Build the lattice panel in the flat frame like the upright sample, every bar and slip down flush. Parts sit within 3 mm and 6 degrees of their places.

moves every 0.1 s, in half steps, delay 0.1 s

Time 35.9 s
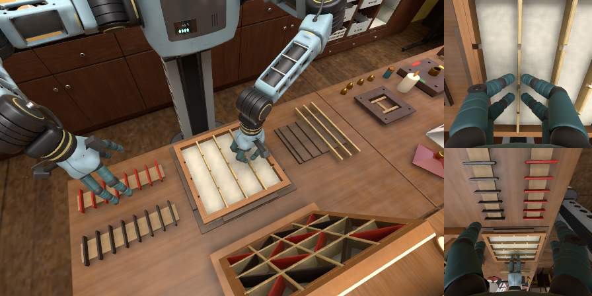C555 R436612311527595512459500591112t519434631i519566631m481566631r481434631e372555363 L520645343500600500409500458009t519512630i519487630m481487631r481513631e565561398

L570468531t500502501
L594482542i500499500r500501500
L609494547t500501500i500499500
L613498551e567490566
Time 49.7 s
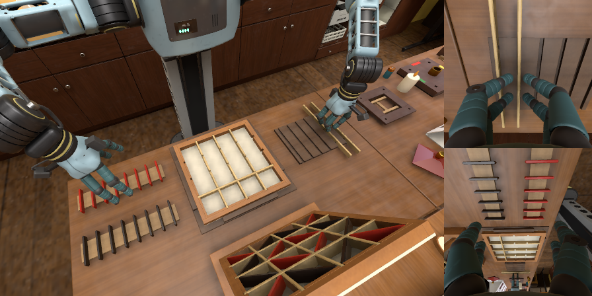C555 R436612311527595512459500591112t519434631i519566631m481566631r481434631e372556363 L594644374500600500409500459014t519515631i519485631m481484631r481515631e598560445

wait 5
L498512502
L498526502e497504484
L498530502
L498526502
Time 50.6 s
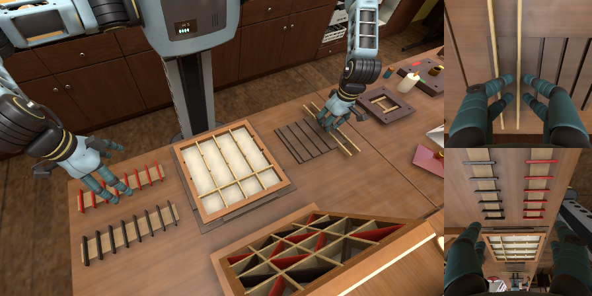C555 R436612311527595512459500591112t519434631i519566631m481566631r481434631e372556363 L594645374500600500409500459014t519515631i519485631m481484631r481515631e598560445

hold
hold
hold
L500500502
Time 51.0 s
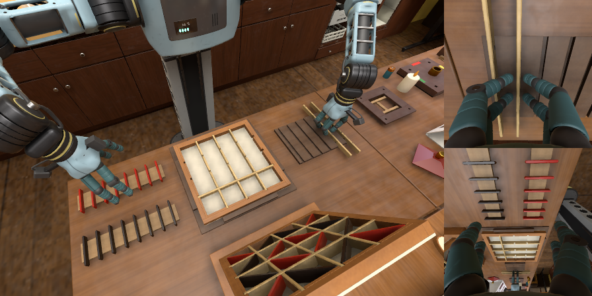C555 R436612311527595512459500591112t519434631i519566631m481566631r481434631e372555363 L594649374500600500409500459014t519515631i519485631m481484631r481515631e598561444

hold
Lt500495500i500504500m500506500r500496500
hold
Lt500495500i500504500
Lt500495500i500504500m500506500r500496500
Lt500495500i500504500m500506500r500496500
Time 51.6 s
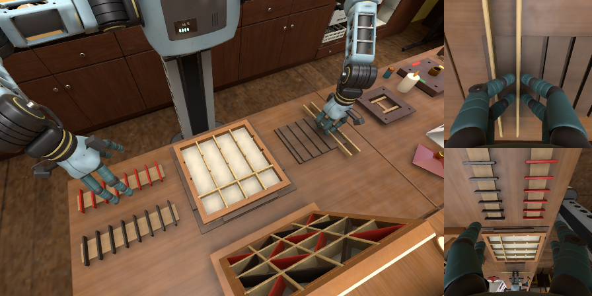C555 R436612311527595512459500591112t519434631i519566631m481566631r481434631e372555363 L594649374500600500409500459007t519511631i519488631m481488631r481513631e598561443

Lt500500499i500504500m500504499r500496500
Lt500500499i500499500m500501499r500496500
Lt500488494i500515492m500518491r500486493
Lt500477488i500529482m500531480r500472482
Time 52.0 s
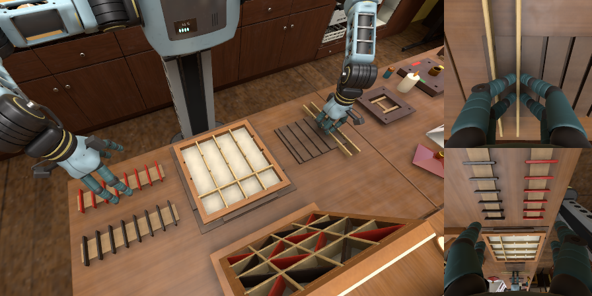C555 R436612311527595512459500591112t519434631i519566631m481566631r481434631e372555363 L594649374500600500409500459004t519510632i519490631m481490632r481510631e598561443

Lt500471482i500539470m500541468r500463470
L498496502i500538471r500464471
L500482502r500465473
L498464500t500474483
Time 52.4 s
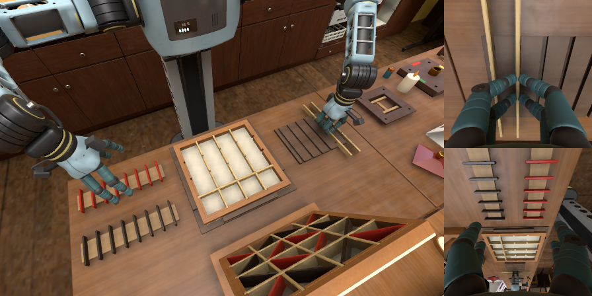C555 R436612311527595512459500591112t519434631i519566631m481566631r481434631e372555363 L594649374500600500409500459000t519507630i519492630m481492631r481507630e598561443

L488446498500494500500
L474438490500486500500
L450448482500476500500
L431466473500466500500
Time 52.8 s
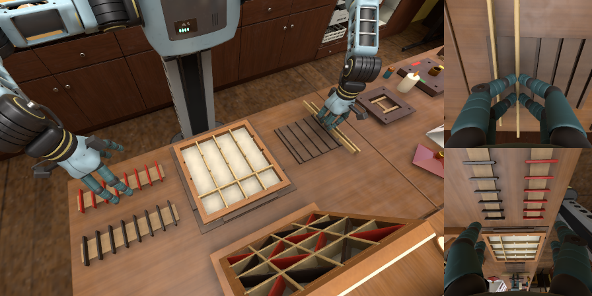C555 R436612311527595512459500591112t519434631i519566631m481566631r481434631e372555363 L593643374500600500410500457000t519507630i519492630m481492631r481507630e598559445

L416484467500458500500e486482452
L411494465500456500500e483486442
L411498465500456500500
L411498465498456500500
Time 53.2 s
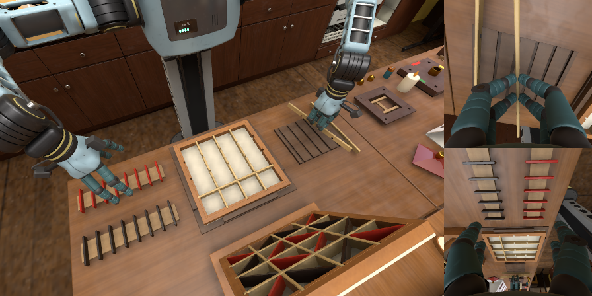C555 R436612311527595512459500591112t519434631i519566631m481566631r481434631e372556363 L580637368500600500422500437000t519507630i519492630m481492631r481507630e596556438

L411500465498456500500
L411500465498454500500
L413500465500454500500
L413498463500456500500
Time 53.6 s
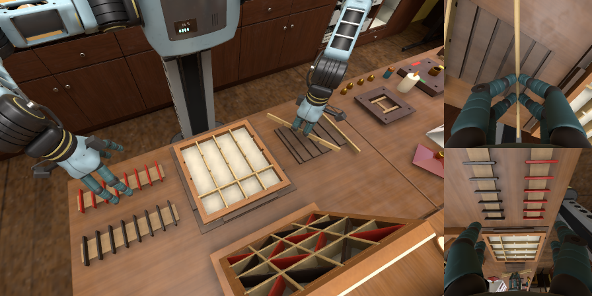C555 R436612311527595512459500591112t519434631i519566631m481566631r481434631e372555363 L566637363501600500438500421000t519507630i519492630m481492631r481507630e592555428

L413498465498456500500
L413498465498456500500e453494435
L411498465498456500500
L411498465498456500500
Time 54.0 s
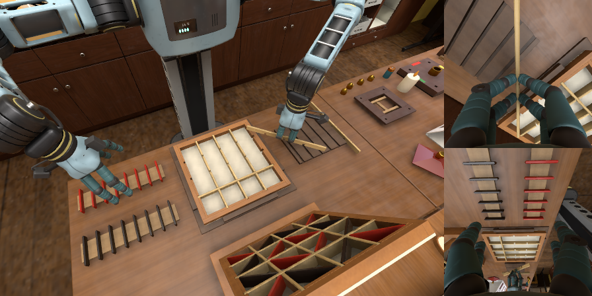C555 R436612311527595512459500591112t519434631i519566631m481566631r481434631e372555363 L549637355501600500465500406000t519507630i519492630m481492631r481507630e586555417

L411500465500456500500
L413500465500454500500t500475484i500538470r500464472
L413498465498454500500
L414498467498456500500
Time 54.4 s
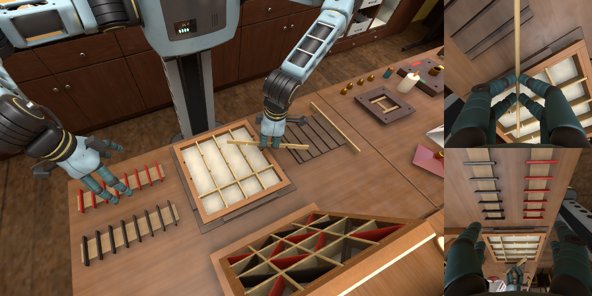C555 R436612311527595512459500591112t519434631i519566631m481566631r481434631e372555363 L534637349502600501490501400000t519507630i519492630m481492631r481507630e576555406

L414498467498456500500
L413500465500456500500
L413502465500456500500
L416504467498458500500
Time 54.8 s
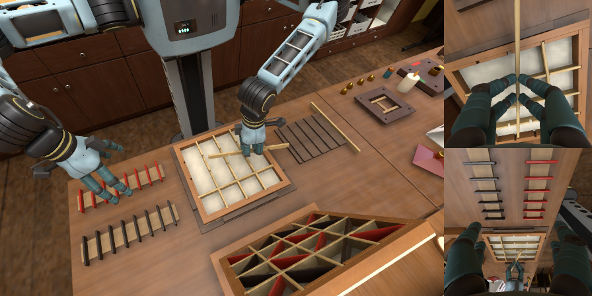C555 R436612311527595512459500591112t519434631i519566631m481566631r481434631e372555363 L521637343502600501514501401000t519507630i519492630m481492631r481507630e564556398

L431512474498464500500
L450518482498474500500
L474516492498486500500
L489508498498494500500
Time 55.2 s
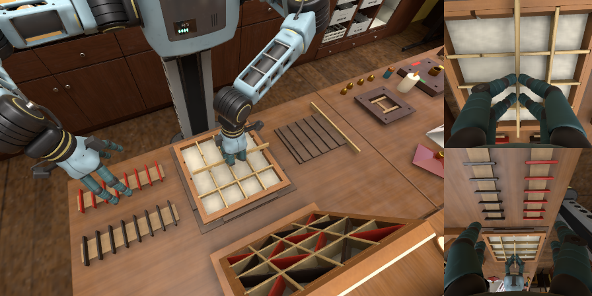C555 R436612311527595512459500591112t519434631i519566631m481566631r481434631e372555363 L507639338502600502537501407000t519507630i519492630m481492631r481507630e552560393

hold
hold
hold
hold
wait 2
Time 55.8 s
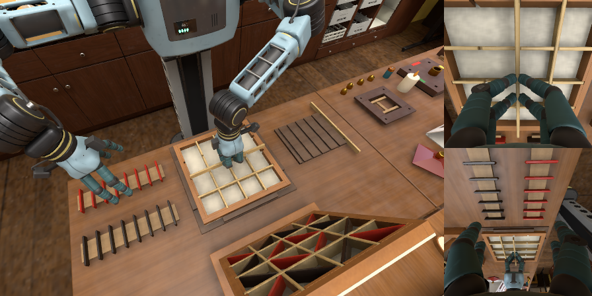C555 R436612311527595512459500591112t519434631i519566631m481566631r481434631e372555363 L505640337502600501541500409000t519507630i519492630m481492631r481507630e551561392

hold
L500500502500502500500
L500502502t500475485
L500504502
L500506502
L500510502
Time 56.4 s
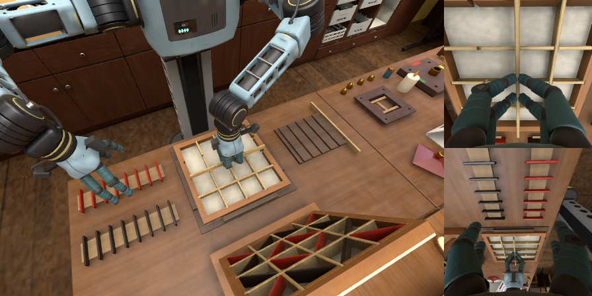C555 R436612311527595512459500591112t519434631i519566631m481566631r481434631e372555363 L505641336502600501540500408000t519507630i519492630m481492631r481507630e551561392

L498510502
L496508503
L496506501
L498506500498500502500
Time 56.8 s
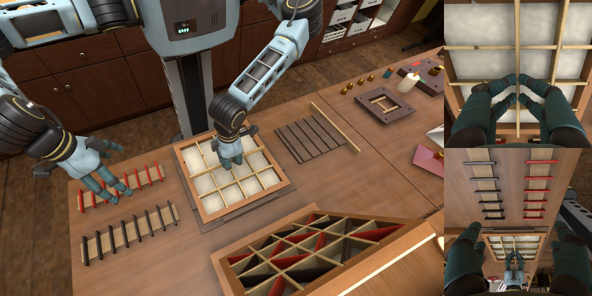C555 R436612311527595512459500591112t519434631i519566631m481566631r481434631e372555363 L505642336502600501540500408000t519507630i519492630m481492631r481507630e550562392

L498506500
L498508502499500504500
L500512502
L500514502
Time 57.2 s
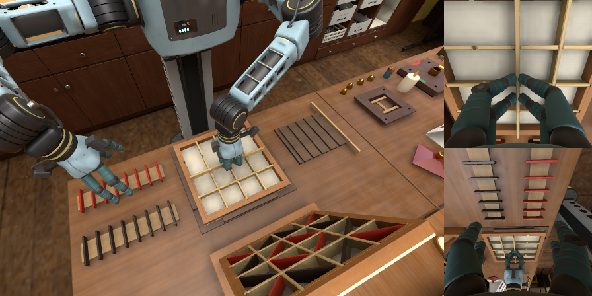C555 R436612311527595512459500591112t519434631i519566631m481566631r481434631e372555363 L505644336500600501540500408000t519507630i519492630m481492631r481507630e550563392

L498514502
L498514502
L498514502
L498510502
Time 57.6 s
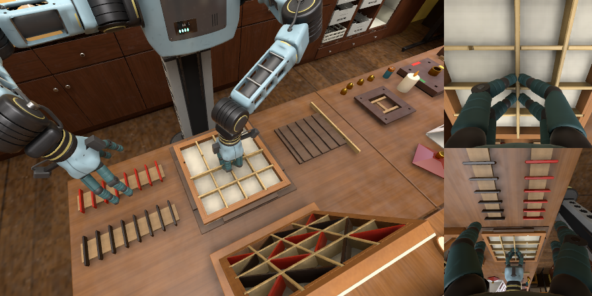C555 R436612311527595512459500591112t519434631i519566631m481566631r481434631e372555363 L505646336500600501540501408000t519507630i519492630m481492631r481507630e550564392

L498506502
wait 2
Lt500482491i500529481m500530480r500472482
L498502502t500495498i500509496m500510496r500491496
L498500502t500501500i500499500m500499500r500501500
Lt500503500i500497500m500497500r500503500
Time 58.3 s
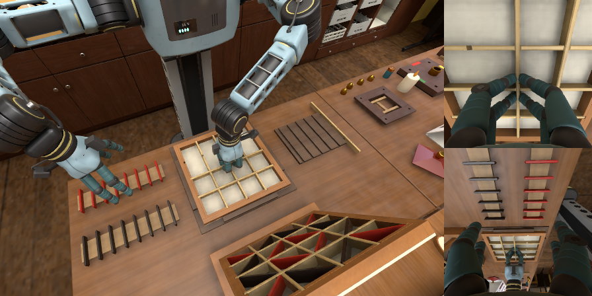C555 R436612311527595512459500591112t519434631i519566631m481566631r481434631e372555363 L505647336500600501540501408000t519507630i519491630m481492631r481508630e550565392

L500498502t500505500i500495500m500494500r500505500
L500494502t500506500i500494500m500493499r500506500
L503480504t500505500m500495499
L505468505i500498500
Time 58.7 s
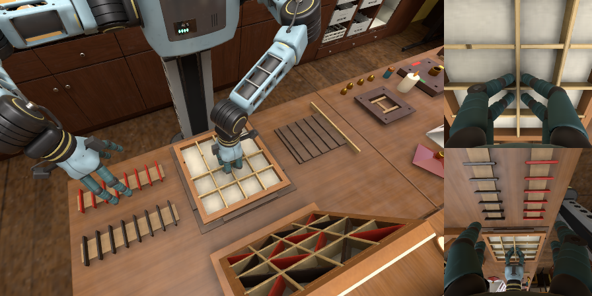C555 R436612311527595512459500591112t519434631i519566631m481566631r481434631e372555363 L504647336500600501540501408012t519514631i519485631m481485631r481514630e550565392

L520458511498508500500
L542458520500518500500
L568468532500532500500
L589482540500540500500
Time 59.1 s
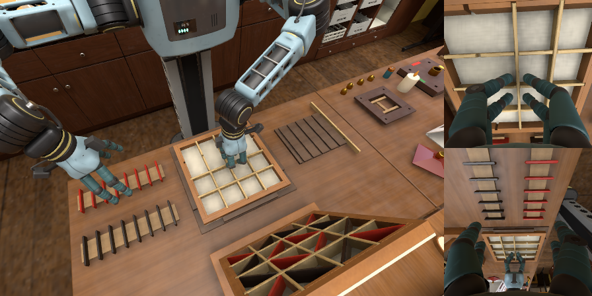C555 R436612311527595512459500591112t519434631i519566631m481566631r481434631e372555363 L508640338500600500534500406015t519515631i519484631m481484630r481516631e554561393

L602492544500546500500
L607498548500548500500m500501501e579484548
L607498548502548500500
L605500548502548500500
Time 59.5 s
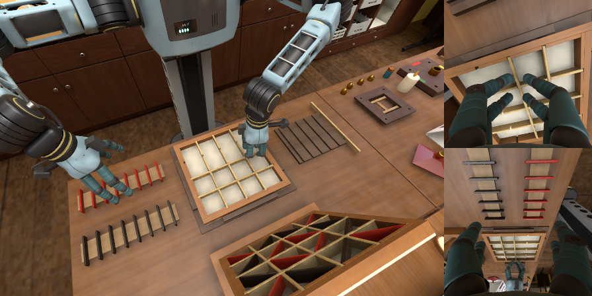C555 R436612311527595512459500591112t519434631i519566631m481566631r481434631e372555363 L525639345500600499508499400015t519515631i519484631m481484631r481516631e569557401

L605498546502548500500
L605500546500548500500
L607500548500548500500
L607500548500548500500
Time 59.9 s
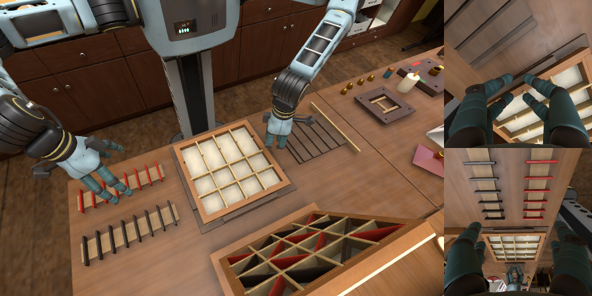C555 R436612311527595512459500591112t519434631i519566631m481566631r481434631e372555363 L543639353500600500480500402015t519515631i519484631m481485631r481516631e581556412

L607500548502548498500
L605500548502548498500
L605500548500548498500e538500571
L605498546500548500500e534502572
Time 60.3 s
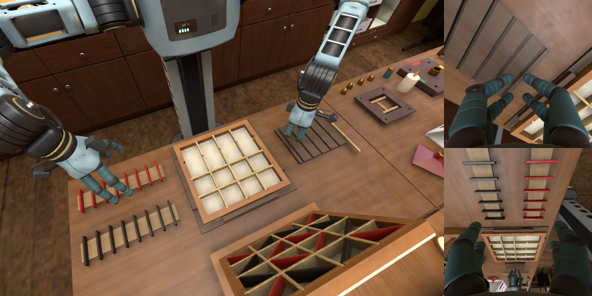C555 R436612311527595512459500591112t519434631i519566631m481566631r481434631e372556363 L562639361500600500453500412015t519515631i519484631m481485631r481516631e590556424

L605498546500548500500e526500565
L605500548502548500500
L605500546500548498500
L607500546500548498500
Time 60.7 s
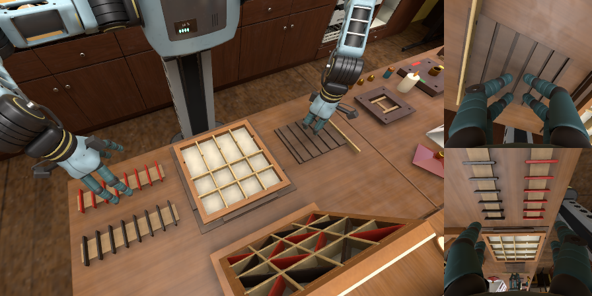C555 R436612311527595512459500591112t519434631i519566631m481566631r481434631e372555363 L580639368499600500430500429015t519515631i519484631m481485631r481516631e596556437

L607502546500548498500
L601508547500546500500
L581520538500538500500
L555530528500526500500
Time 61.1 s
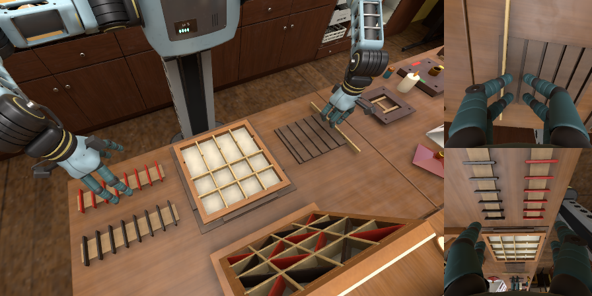C555 R436612311527595512459500591112t519434631i519566631m481566631r481434631e372556363 L598640376499600500413499451015t519515631i519484631m481485631r481516631e598558447

L529526514500514498500
L511514506
hold
hold
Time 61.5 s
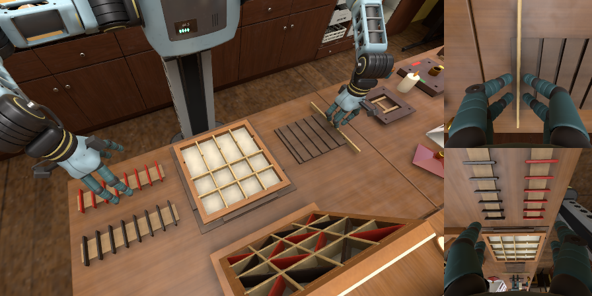C555 R436612311527595512459500591112t519434631i519566631m481566631r481434631e372555363 L603644378500600500409500459015t519515631i519484631m481485631r481516631e599560450

hold
hold
hold
L498500500
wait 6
L498512502
L498524502
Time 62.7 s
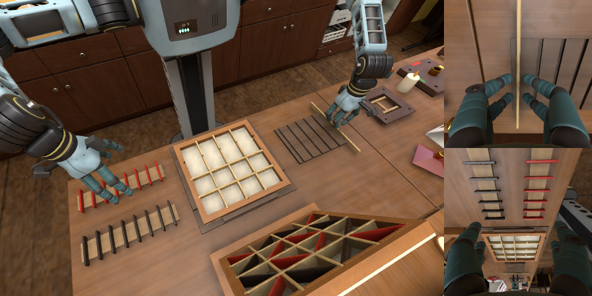C555 R436612311527595512459500591112t519434631i519566631m481566631r481434631e372555363 L603644378500600500409500458015t519515631i519484631m481485631r481516631e599560449

L498530502
L500524502
L500514502500502500500
hold
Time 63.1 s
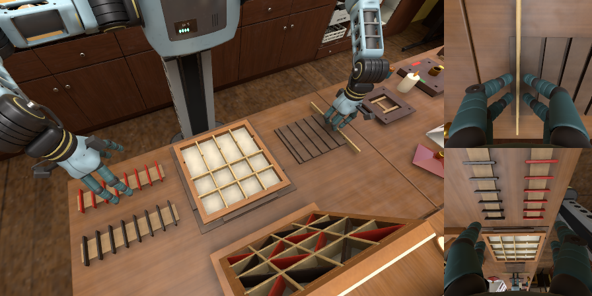C555 R436612311527595512459500591112t519434631i519566631m481566631r481434631e372555363 L603648378500600500409500458015t519515631i519484631m481485631r481516631e599562448

hold
hold
Lt500496501i500504501m500506500r500496501
hold
Lt500496500i500504500r500496500
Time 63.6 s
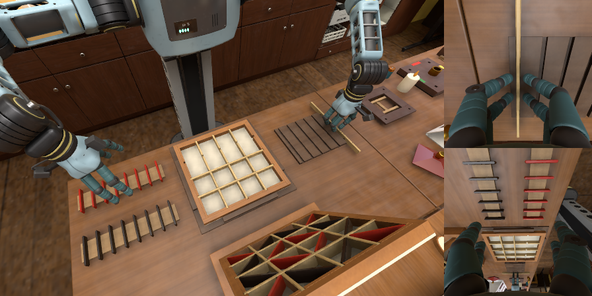C555 R436612311527595512459500591112t519434631i519566631m481566631r481434631e372555363 L603649378500600500409500459014t519515631i519485631m481486631r481515631e599562448

Lt500494500i500506500m500501500r500495500
Lt500494500i500506500m500501499r500494500
Lt500495500i500506500
Lt500498499i500502499m500503499r500499500
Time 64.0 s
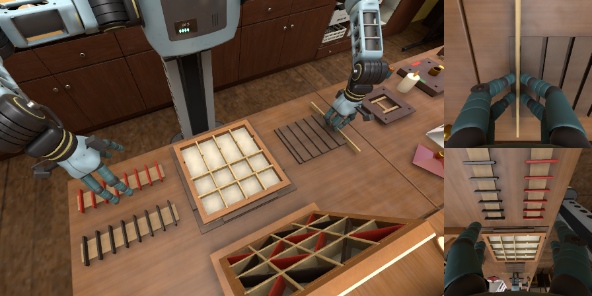C555 R436612311527595512459500591112t519434631i519566631m481566631r481434631e372555363 L603649378500600500409500459004t519510631i519489631m481488632r481511631e599562448

Lt500489494i500519490m500518492r500484492
Lt500479487i500533478m500532481r500470480
Lt500472481i500541467m500539470r500462469
L498496502t500473482i500540468m500538471r500463470
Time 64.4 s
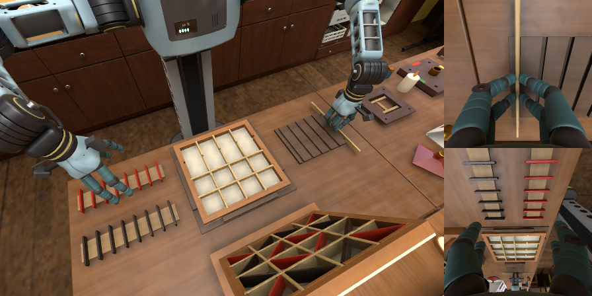C555 R436612311527595512459500591112t519434631i519566631m481566631r481434631e372555363 L603649378500600500409500459000t519507631i519491631m481491631r481508631e599562448

L498482502r500464471
L498464500500498500500
L488446498500494500500t500475483e500480502
L471438495500488500500e499472504
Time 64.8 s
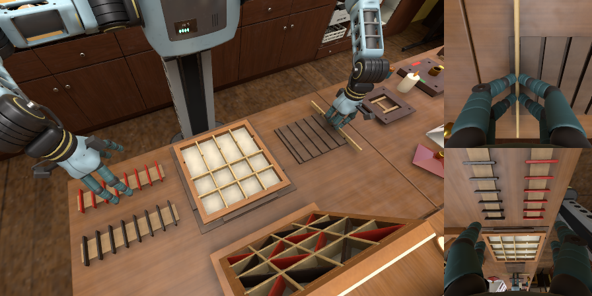C555 R436612311527595512459500591112t519434631i519566631m481566631r481434631e372555363 L603646378500600500409500459000t519506630i519491631m481492631r481507630e599561449

L443448487500476500500e497474494
L418466481500466500500
L403484475500458500500
L397494476500456500500
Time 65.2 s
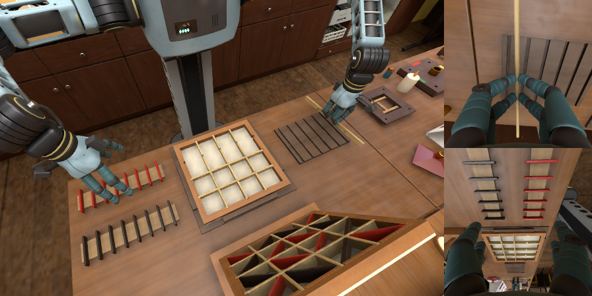C555 R436612311527595512459500591112t519434631i519566631m481566631r481434631e372556363 L595638376500600499414500448000t519506630i519491631m481492631r481507630e598557448

L397498476500454500500
L395498476500454500500
L397500476500454500500
L395500476498456500500
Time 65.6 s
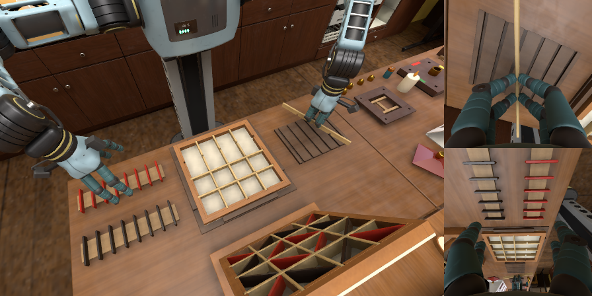C555 R436612311527595512459500591112t519434631i519566631m481566631r481434631e372556363 L577637371501600500431501428000t519506630i519491631m481492631r481507630e597556441

L397500476498456502500e475490435
L397498474498456502500
L397498474498454500500
L397500476500454500500
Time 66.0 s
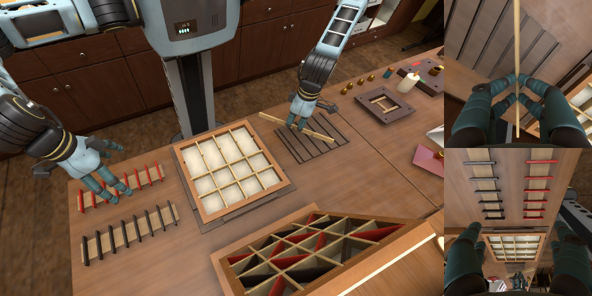C555 R436612311527595512459500591112t519434631i519566631m481566631r481434631e372555363 L559637367501600500452500412000t519506630i519491631m481492631r481507630e593554430

L397500476500454500500
L397500476500456500500
L397498476498456500500
L397498476498456500500
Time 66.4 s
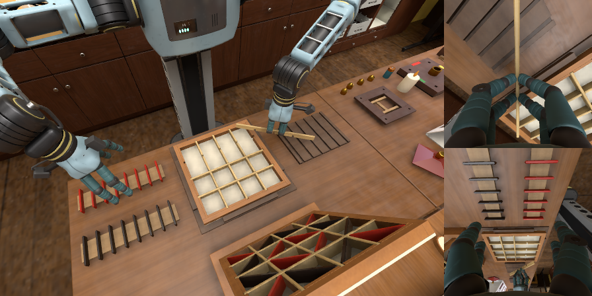C555 R436612311527595512459500591112t519434631i519566631m481566631r481434631e372555363 L544637363502600500474501403000t519506630i519491631m481492631r481507630e586554417

L397498476498456500500e437500435
L397498476498456500500e431502436
L397498476498454500500t499475484e428502441
L397500476498454500500e424506445
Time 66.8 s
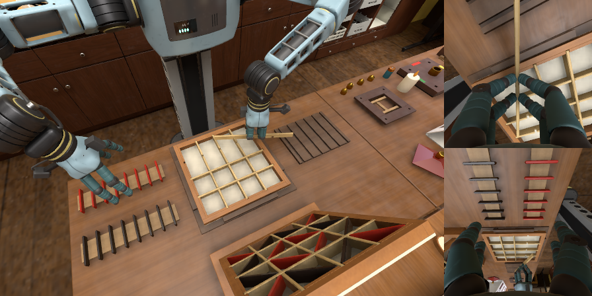C555 R436612311527595512459500591112t519434631i519566631m481566631r481434631e372555363 L526637358503600500500500400000t519506630i519491631m481492631r481507630e575554406

L399502476500454502500
L401504477500458502500
L420512482500466500500
L442518489498474500500
